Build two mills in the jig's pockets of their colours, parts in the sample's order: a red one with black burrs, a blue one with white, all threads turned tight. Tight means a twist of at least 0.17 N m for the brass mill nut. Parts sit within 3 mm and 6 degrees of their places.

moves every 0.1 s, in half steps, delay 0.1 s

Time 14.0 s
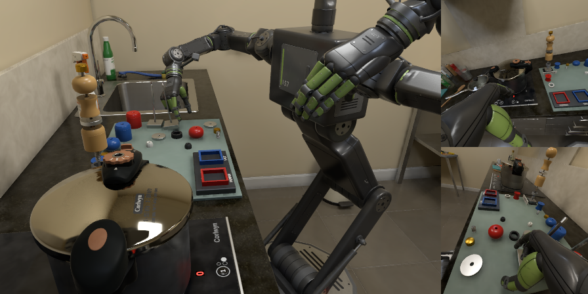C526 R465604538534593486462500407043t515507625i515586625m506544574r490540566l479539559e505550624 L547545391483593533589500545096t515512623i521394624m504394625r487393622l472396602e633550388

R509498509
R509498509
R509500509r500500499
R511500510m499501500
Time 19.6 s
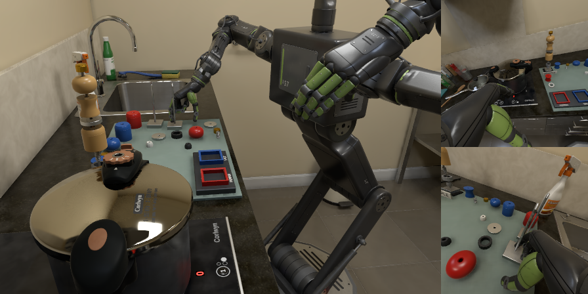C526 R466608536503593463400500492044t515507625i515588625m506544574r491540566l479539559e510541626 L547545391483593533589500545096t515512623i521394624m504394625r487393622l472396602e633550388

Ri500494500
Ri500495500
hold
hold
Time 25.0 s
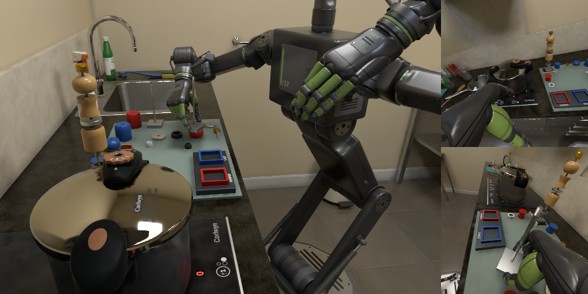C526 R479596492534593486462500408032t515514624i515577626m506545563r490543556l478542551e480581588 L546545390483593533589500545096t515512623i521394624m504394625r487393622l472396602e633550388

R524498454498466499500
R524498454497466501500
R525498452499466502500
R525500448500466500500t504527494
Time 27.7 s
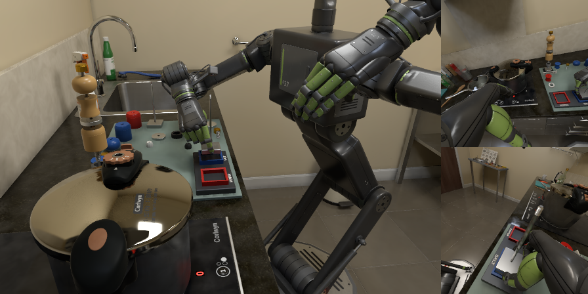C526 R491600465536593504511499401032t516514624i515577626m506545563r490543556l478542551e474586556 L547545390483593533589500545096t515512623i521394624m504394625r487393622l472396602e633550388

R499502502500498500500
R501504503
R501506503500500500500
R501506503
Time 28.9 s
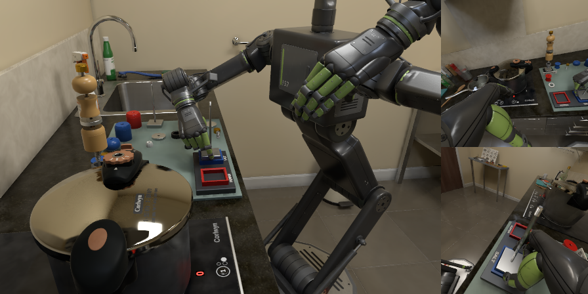C526 R491605465537593504511500401032t515514624i515577626m506545563r490543556l478542551e475588556 L547545390483593533589500545096t515512623i521394624m504394625r487393622l472396602e633550388

Rt500498500i500502500
R500498504t500492500i500505500
Rt500490500i500509500m500499503r500499502l500499501
Rt500493500m500499507r500497503l501498505
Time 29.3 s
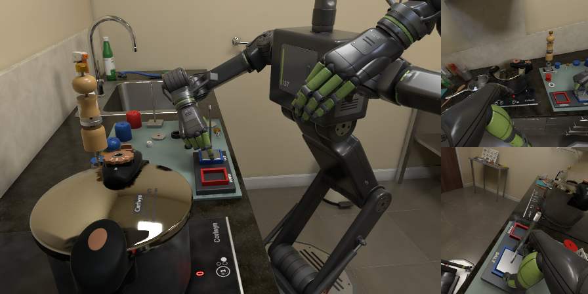C526 R491605465537593504512500401036t515511624i515580626m506545563r490543556l478542551e475588556 L547545390483593533589500545096t515512623i521394624m504394625r487393622l472396602e633550388

Rt500497500m500498507r500498506l500499503
Rm500500506r500499504l501499505
Rm500500504l501499504
R501496503m500500503r500500502
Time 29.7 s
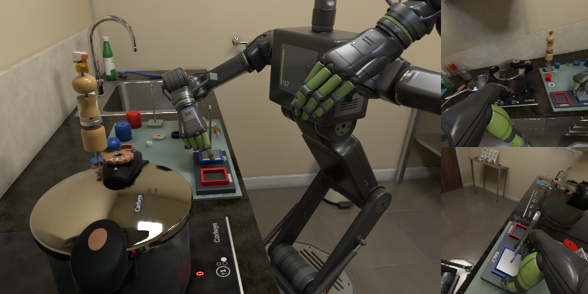C526 R491605465537593504512500401043t515507624i515586626m506544571r490540562l478540556e475588556 L547545390483593533589500545096t515512623i521394624m504394625r487393622l472396602e633550388

R496486503m500500502r500500502l500500502
R490472502r500500502
R478466507500502500500r500500502l500500501
R462468516500506500500r500500502
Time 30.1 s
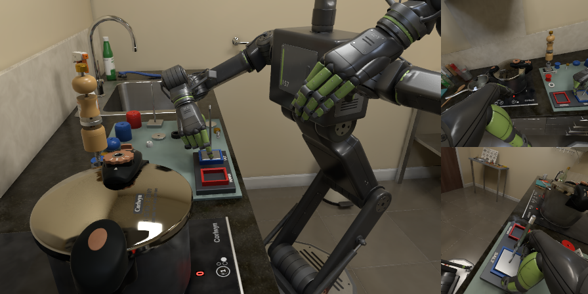C526 R489601465537593504511500401043t515507624i515586626m506544574r490540564l478540559e474585556 L547545390483593533589500545096t515512623i521394624m504394625r487393622l472396602e633550388

R455478526500514500500r500500502
R455488530500524500500
R459496531500530500500
R465500529500534500500
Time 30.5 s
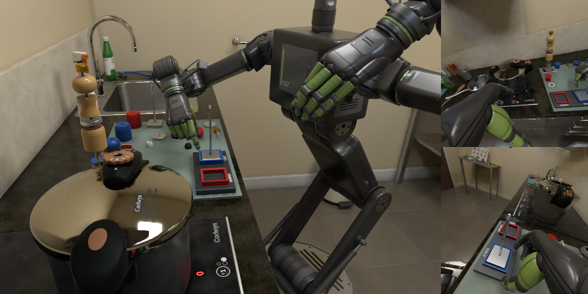C526 R480597470537593499498500400043t515507624i515586626m506544574r490540566l478539559e474583563 L546545390483593533589500545096t515512623i521394624m504394625r487393622l472396602e633550388

R466502527500536500500
R466502527500534500500
R466502527499534502500
R467504528498534499500
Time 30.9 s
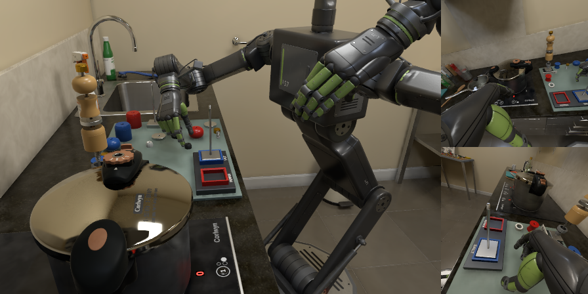C526 R472598476535593490472500404043t515507624i515586626m506544574r490540566l478539559e475583573 L547545390483593533589500545096t515512623i521394624m504394625r487393622l472396602e633550388

R466506530498534499500
R467504528500534500500
R467504528500534500500
R468504526500534500500
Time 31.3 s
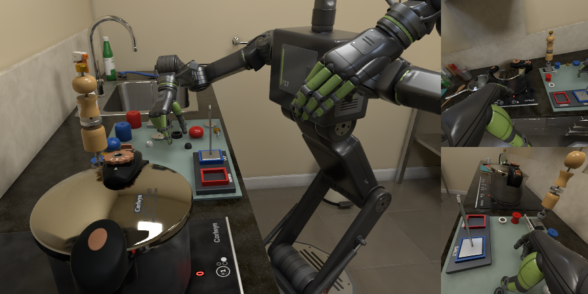C526 R464599481532593480447500415043t515507624i515586626m506544574r490540566l478539559e478583581 L547545390483593533589500545096t515512623i521394624m504394625r487393622l472396602e633550388

R467504528500534500500
R466504527500534500500
R467504528500534500500e508492524
R468504526499534502500
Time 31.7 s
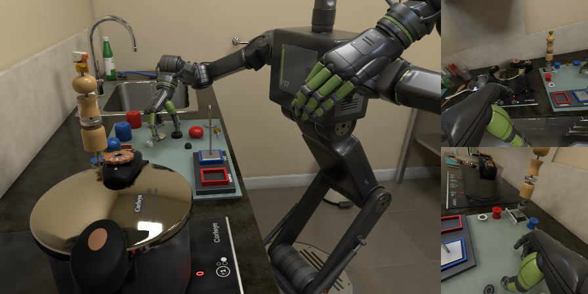C526 R456601487526593473427500432043t515507624i515586626m506544574r490540566l478539559e480582587 L547545390483593533589500545096t515512623i521394624m504394625r487393622l472396602e633550388

R468506526499534502500
R467506528500536500500
R462504530500532500500
R456506533500522500500
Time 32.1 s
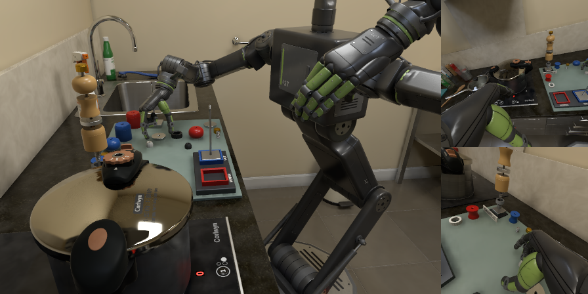C526 R448602492518593466412500453043t515507624i515586626m506544574r490540566l478539559e482582590 L547545390483593533589500545096t515512623i521394624m504394625r487393622l472396602e633550388

R458508532502514501500
R468504526
R483500516500500500500
R494500508
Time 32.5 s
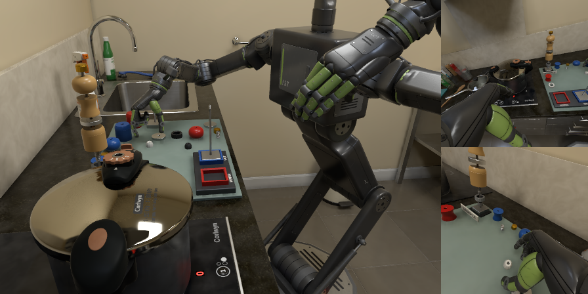C526 R440604498514593466408500461043t515507624i515586626m506544574r490540566l478539559e483582592 L546545391483593533589500545096t515512623i521394624m504394625r487393622l472396602e633550388

hold
hold
hold
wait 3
Re495486504
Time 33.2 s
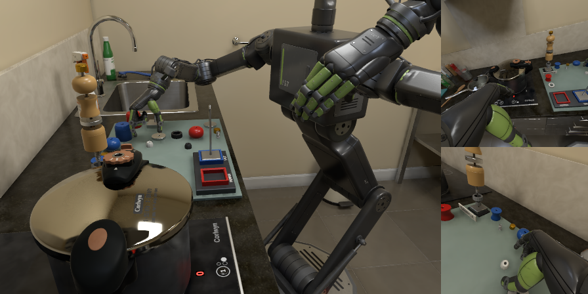C526 R439604499515593466408500461043t515507624i515586626m506544574r490540566l478539559e483581593 L547545390483593533589500545096t515512623i521394624m504394625r487393622l472396602e633550388

Re490466511
Re489458512
Re491456513
Re490452511
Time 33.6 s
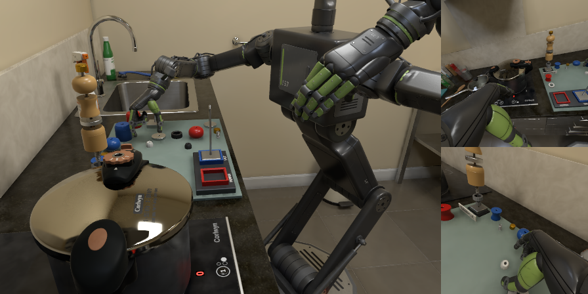C526 R439604498515593466408500461043t515507624i515586626m506544574r490540566l478539559e481573595 L547545390483593533589500545096t515512623i521394624m504394625r487393622l472396602e633550388

Re491454509
Re494460508
R501498503500500500500e495462506
Re494458503
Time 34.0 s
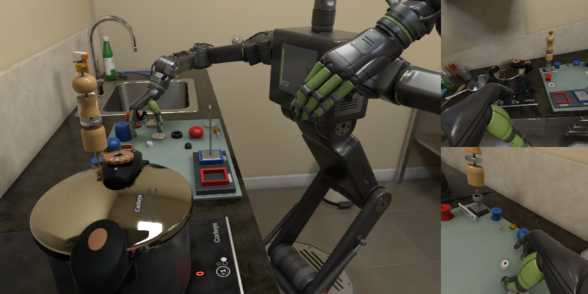C526 R439604498515593465408500461043t515507624i515586626m506544574r490540566l478539559e479566597 L547545390483593533589500545096t515512623i521394624m504394625r487393622l472396602e633550388

Re493456501
R501498503e496464503
R500498504e497468501
Re496472498
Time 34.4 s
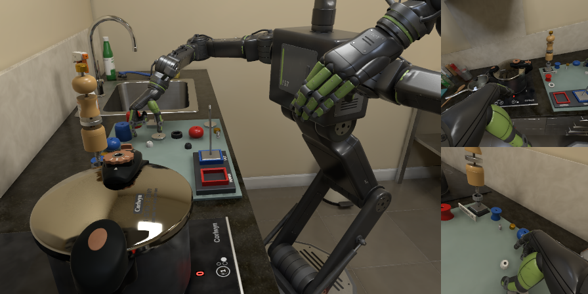C526 R439604498515593465408500461043t515507624i515586626m506544574r490540566l478539559e478557597 L547545390483593533589500545096t515512623i521394624m504394625r487393622l472396602e633550388

hold
hold
hold
hold
R505512498t500505500i500496500
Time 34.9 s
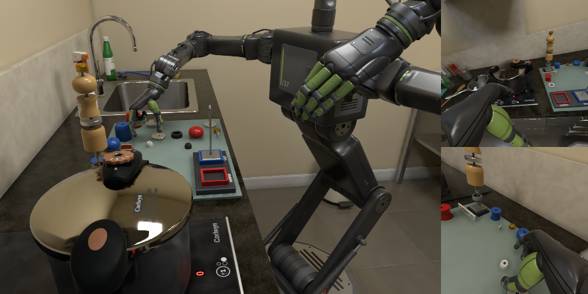C526 R439604498515593465408500461043t515507624i515586626m506544574r490540566l478539559e478554597 L547545391483593533589500545096t515512623i521394624m504394625r487393622l472396602e633550388

R508524493t500512500i500489500
R509528491i500489500
R506528492t500510500
R505522494t500502500i500495500
